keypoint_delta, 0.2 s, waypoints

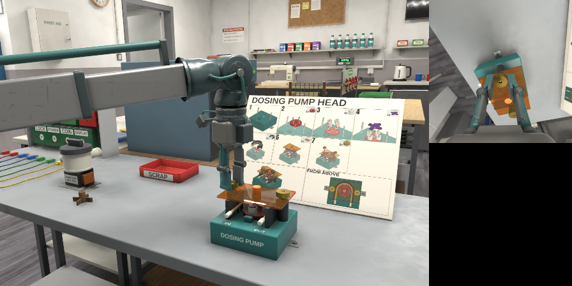R 32 245 693, 0 100 0, 71 0 70, 27. Base. Camera 1241, -1 23 97, 100 3 0

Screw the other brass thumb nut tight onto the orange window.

R500500500497500515503500485 B500500500
